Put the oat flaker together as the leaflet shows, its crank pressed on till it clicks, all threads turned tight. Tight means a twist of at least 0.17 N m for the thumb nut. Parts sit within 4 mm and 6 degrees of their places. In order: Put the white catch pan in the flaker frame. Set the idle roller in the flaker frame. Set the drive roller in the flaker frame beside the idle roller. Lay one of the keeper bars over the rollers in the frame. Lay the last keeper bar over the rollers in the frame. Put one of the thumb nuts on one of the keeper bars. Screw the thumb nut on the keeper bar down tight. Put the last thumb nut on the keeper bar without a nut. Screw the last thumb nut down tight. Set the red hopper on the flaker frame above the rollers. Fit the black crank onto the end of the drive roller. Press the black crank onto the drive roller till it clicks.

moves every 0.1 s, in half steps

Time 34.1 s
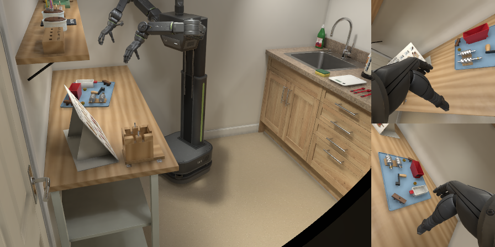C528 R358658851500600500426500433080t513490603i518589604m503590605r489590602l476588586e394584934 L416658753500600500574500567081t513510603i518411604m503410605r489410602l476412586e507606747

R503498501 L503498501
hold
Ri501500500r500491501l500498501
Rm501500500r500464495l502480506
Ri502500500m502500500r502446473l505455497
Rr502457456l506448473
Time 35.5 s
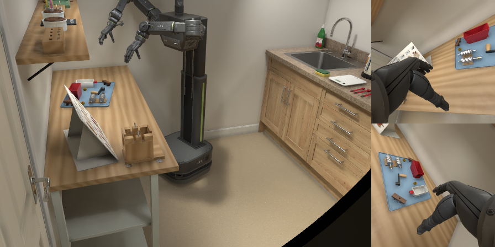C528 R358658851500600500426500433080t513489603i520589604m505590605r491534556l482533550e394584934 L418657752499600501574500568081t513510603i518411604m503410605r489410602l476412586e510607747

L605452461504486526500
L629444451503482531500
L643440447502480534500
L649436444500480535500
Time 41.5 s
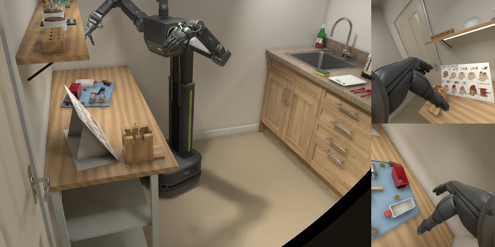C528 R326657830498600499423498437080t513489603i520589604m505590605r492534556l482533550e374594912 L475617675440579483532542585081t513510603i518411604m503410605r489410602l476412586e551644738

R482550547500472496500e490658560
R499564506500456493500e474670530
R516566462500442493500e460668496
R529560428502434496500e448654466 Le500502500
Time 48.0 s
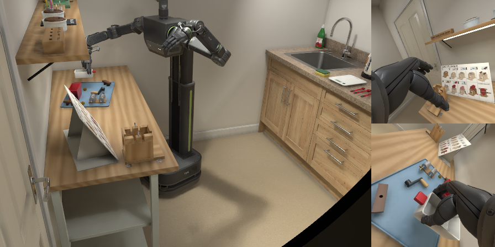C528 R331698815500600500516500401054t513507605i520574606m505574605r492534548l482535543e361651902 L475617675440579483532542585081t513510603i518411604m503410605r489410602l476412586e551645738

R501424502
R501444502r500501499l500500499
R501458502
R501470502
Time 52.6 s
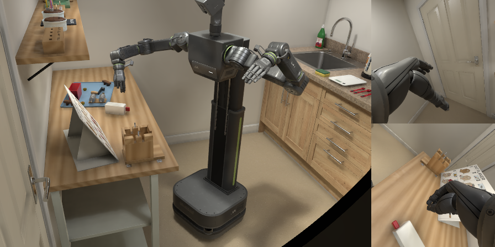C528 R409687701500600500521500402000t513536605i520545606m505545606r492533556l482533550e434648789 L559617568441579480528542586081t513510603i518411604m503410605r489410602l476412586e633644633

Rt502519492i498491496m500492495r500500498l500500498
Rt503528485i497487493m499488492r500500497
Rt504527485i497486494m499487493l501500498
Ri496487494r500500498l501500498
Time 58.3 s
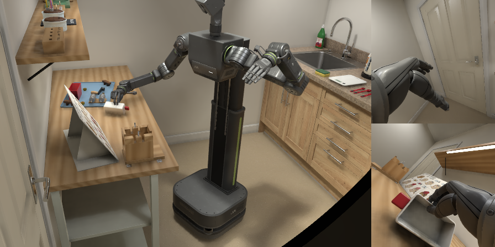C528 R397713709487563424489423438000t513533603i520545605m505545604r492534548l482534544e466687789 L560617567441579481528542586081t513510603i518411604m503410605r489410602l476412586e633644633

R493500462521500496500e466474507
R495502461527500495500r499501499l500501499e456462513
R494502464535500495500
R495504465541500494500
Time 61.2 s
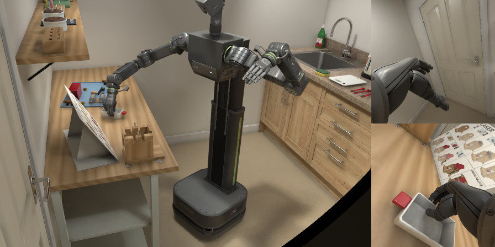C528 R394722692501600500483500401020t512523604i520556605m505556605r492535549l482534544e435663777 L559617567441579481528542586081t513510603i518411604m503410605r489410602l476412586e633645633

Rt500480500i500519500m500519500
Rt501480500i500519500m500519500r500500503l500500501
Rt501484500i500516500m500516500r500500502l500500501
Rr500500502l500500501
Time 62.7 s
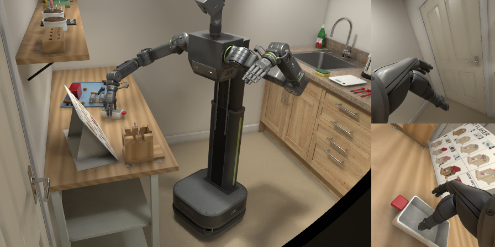C528 R394716693500600500483500401076t513495605i520584606m505584606r492534556l482533550e435661778 L559617567441579481528542586081t513510603i518411604m503410605r489410602l476412586e633645633

R528468518
R538480524
R540488527
R537494526
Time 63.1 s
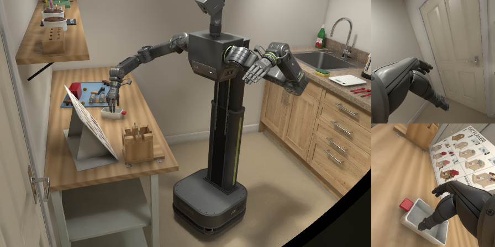C528 R399712695500600500483500401076t513495605i520584606m505584606r492534556l482533550e436658784 L560617567441579481528542586081t513510603i518411604m503410605r489410602l476412586e633645633

R529496520
R517498513
hold
hold
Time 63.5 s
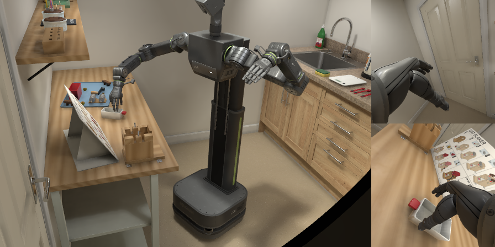C528 R403712698500600500483500401076t513495605i520584606m505584606r492534556l482533550e437656787 L560617567441579481528542586081t513510603i518411604m503410605r489410602l476412586e633644633

hold
R502510503
R500520504501500502500
R500534504
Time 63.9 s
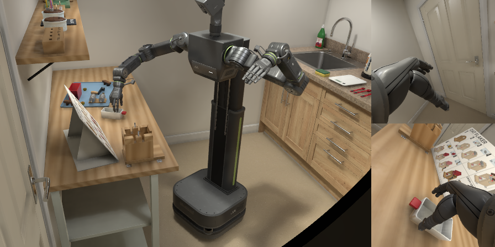C528 R403713698500600500483500401076t513495605i520584606m505584606r492534556l482533550e437656787 L560617567441579481528542586081t513510603i518411604m503410605r489410602l476412586e633644633

R499540503t500502500i500498500m500498500e500510493
R499540503t500504500i500496500m500496500
R501534502t500504500i500496500
R501522502t500504500i500496500m500496500
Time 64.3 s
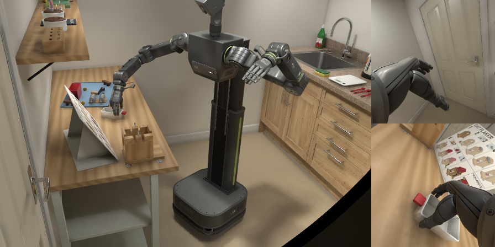C528 R403720698500600500483500401068t513499605i520580606m505580606r492534556l482533550e437658786 L559617567441579481528542586081t513510603i518411604m503410605r489410602l476412586e633645633

Rt500504500i500496500m500496500
Ri500496500m500496500
Rt500503500i500496500m501496500
Rt500503500i500496500m501495500
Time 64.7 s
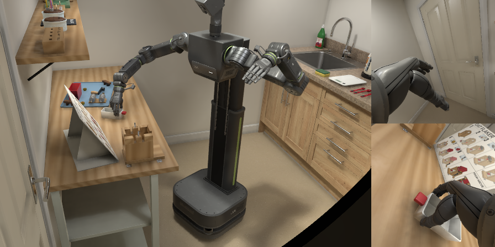C528 R402721698500600500483500401059t513503605i520575606m505575606r492534556l482533550e437659786 L560617567441579481528542586081t513510603i518411604m503410605r489410602l476412586e633645633

Rt500503500i500496500m500495500
Rt500499500i500496500m500495500
Rt500506500i500498500m500498499
Rt501519499i499494500m500493498r500500498l501500498
Rt502531496i499489499m500489497
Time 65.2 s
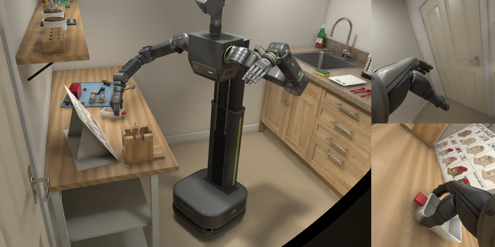C528 R402721698500600500483500401056t513504605i520573606m506573605r492534555l482533550e437659786 L559617567441579481528542586081t513510603i518411604m503410605r489410602l476412586e633645633

Rt502531495i499486499m499486497r500500497
Rt501531494i499484498m499484497l500500498
R501492502t501531494i499483498m499483497r500500498
R501480502m500483497r500500498l500500498
R503466501r500500498l501500498
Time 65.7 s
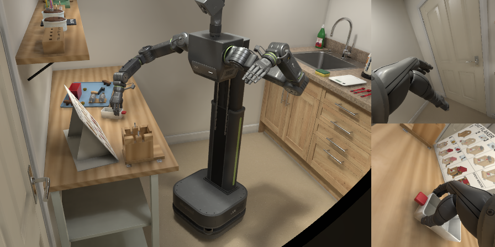C528 R402720698500600500483500401054t513505605i520572605m505572605r492534552l482533547e437658786 L559617567441579481528542586081t513510603i518411604m503410605r489410602l476412586e633645633

R503452498
R514448484500498500500r500500498l500501498
R530452465499496498500
R554460439499492498500
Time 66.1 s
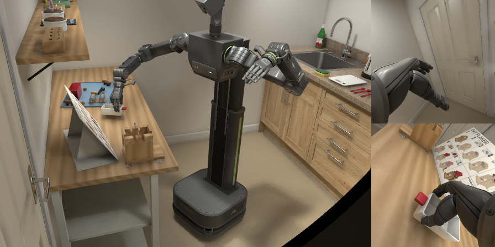C528 R404713696500600500484500401054t513505605i520572605m505572605r492534550l482534544e436656786 L559617567441579480528542586081t513510603i518411604m503410605r489410602l476412586e633645633

R578464417498490497500r500501498l500501499
R599466401496486498500
R613468397496484498500
R623470398496484498500
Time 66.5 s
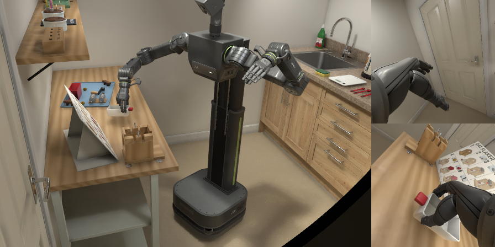C528 R418707682501600499490499400054t513505605i520572605m505572605r492534548l482535543e434661778 L559617567441579481528542586081t513510603i518411604m503410605r489410602l476412586e633645633

R629472401496484498500
R633476406496482498500t502532494r500501499l500500499
R636480409496482498500
R637484411497482499500
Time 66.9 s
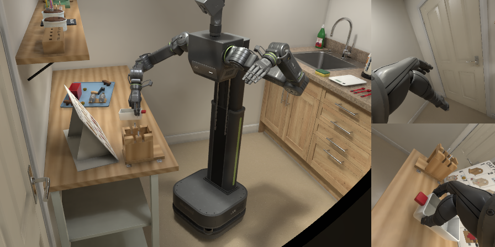C528 R438704666503600498499498400054t513505605i520572605m505572605r492535547l482535543e435668764 L560617567441579480528542586081t513510603i518411604m503410605r489410602l476412586e633645633

R639488412497482499500
R640492414497480499500
R640500414497480499500
R636506412497478499500
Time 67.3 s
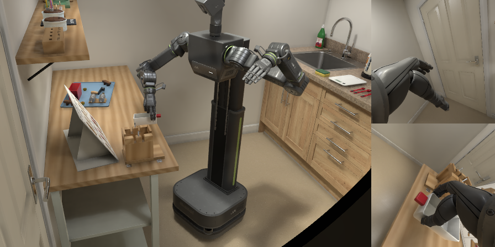C528 R460703651503600498510497401054t513505605i520572605m505572605r492535547l482535542e438675747 L560618567441579481528542586081t513510603i518411604m503410605r489410602l476412586e633645633

R633510406498478501500e547520377
R622518397501478502500
R609524383501478502500
R587532374502480503500
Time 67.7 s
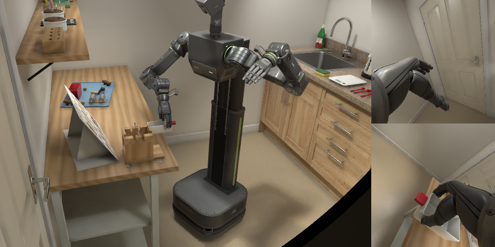C528 R480705635503600499522498402054t513505605i520572605m505572605r492535547l482535542e446677726 L560618567441579480528542586081t513510603i518411604m503410605r489410602l476412586e633644633

R562536368500482504500
R535536377501486506500
R512532398e555466407
R498528428500494504500e535466434
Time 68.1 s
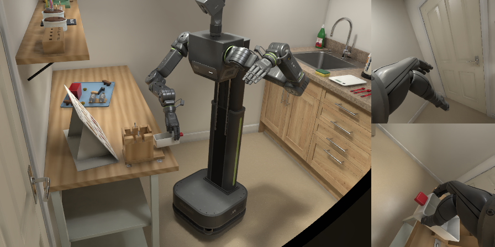C528 R488711615501600501530501405054t513505605i520572605m505572605r492535547l482535542e457674707 L560618567441579481528542586081t513510603i518411604m503410605r489410602l476412586e633644633

R491528459e516474462
R490524483e506484482
hold
hold
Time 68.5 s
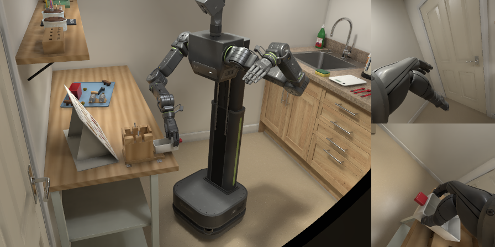C528 R487715609500600501532501405054t513505605i520572605m505572605r492535547l482535542e459670703 L560617567441579481528542586081t513510603i518411604m503410605r489410602l476412586e633644633

hold
R499500503
hold
hold
R492498502498502501500
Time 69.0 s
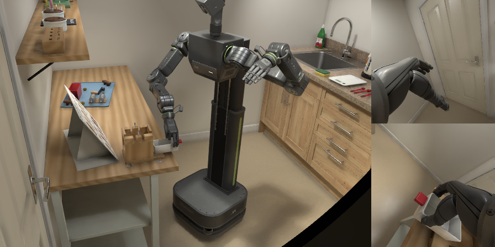C528 R486716609500600501532501405054t513505605i520572605m505572605r492535547l482535542e459670703 L560618567441579481528542586081t513510603i518411604m503410605r489410602l476412586e633644633

R486498499499502503500e491488496
R475498497e484478493
R466498495499500503500e485476491
R459498490e491480494
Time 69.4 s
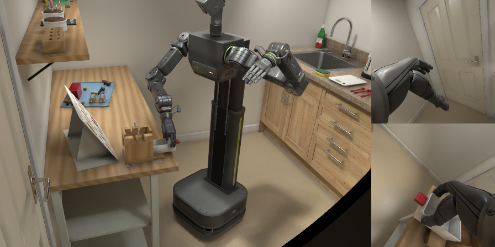C528 R483716608498600500531501405054t513505605i520572605m505572605r492535547l482535542e457668702 L560618567441579481528542586081t513510603i518411604m503410605r489410602l476412586e633645633

R456498490e496484493
R456498490e499484491
R459500490e495480489
R467502492e495480489
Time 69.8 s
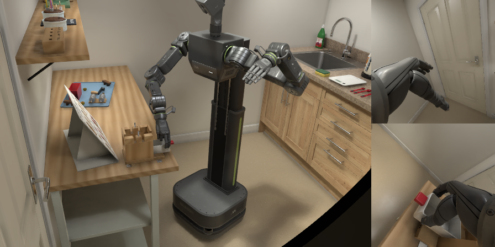C528 R476716606498600500531501405054t513505605i520572605m505572605r492535547l482535542e456666701 L560618567441579481528542586081t513510603i518411604m503410605r489410602l476412586e633644633

R475504494t502524497i499488499m499488498r500501500e496482490
Rt501508500i500496500m500496500r500501500
R491502501t500499500i500501500m500501500r500499500
Rt499499500i500501500r500499500
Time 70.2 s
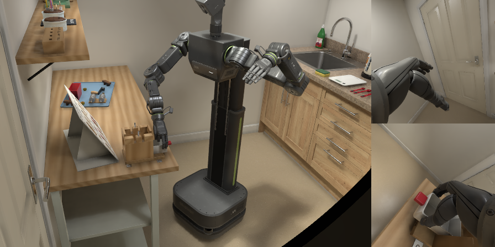C528 R473716605498600500531501405057t513503605i520573605m505573605r492535547l482535542e455663700 L560617567441579481528542586081t513510603i518411604m503410605r489410602l476412586e633645633

Rt499499500i500502500m500502500
Rt499499500i500502500m500502500
Rt500495500i500505500m500506500r500500501l500500501
Rt500493500i500508500m500508500r500499503l500499503
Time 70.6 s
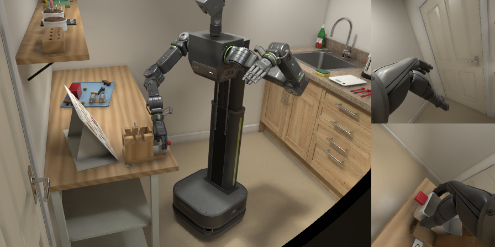C528 R473717605498600500531501405065t512500605i520577605m506578605r492535548l482535543e455663700 L560618567441579481528542586081t513510603i518411604m503410605r489410602l476412586e633645633

Rl500498505
Rr500499506l500499503
hold
Rt500501500l501500501
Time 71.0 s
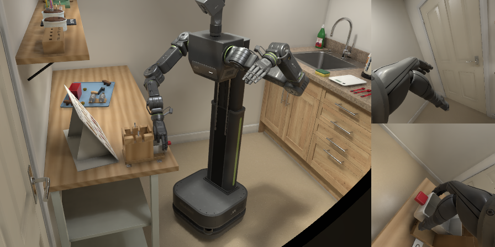C528 R473717605498600500531501405075t513495604i520582605m506582605r492534554l481533547e455663700 L560618567441579481528542586081t513510603i518411604m503410605r489410602l476412586e633645633

Rr500500502
Rl500500501
Rl500500501
Rl500500501
Rl500500502
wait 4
R500498504
hold
hold
R500498504
hold
hold
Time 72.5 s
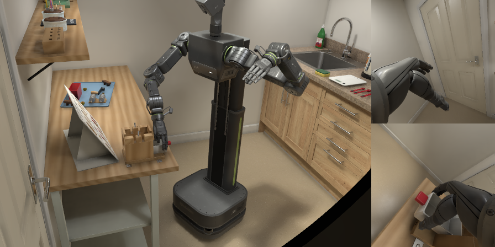C528 R473717605498600500531501405073t513496604i520582605m506582605r492534555l482533550e455663700 L560618567441579481528542586081t513510603i518411604m503410605r489410602l476412586e633645633

R514498508497500507500
R531498509494500513500
R557498509491500524500
R576498505488502533500e516500488
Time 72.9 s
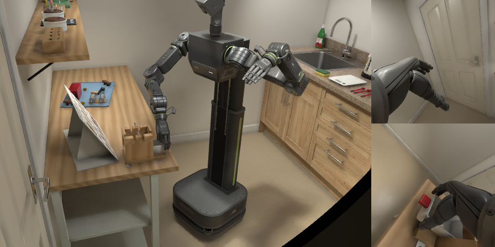C528 R477717606492600498531501405073t513496604i520582605m506582605r492534555l482533550e455664701 L560618567441579481528542586081t513510603i518411604m503410605r489410602l476412586e633645633

R585498492484500543500e534496472
R580500477482500544500e552494459
R549500465484500538500
R513500459488500531500
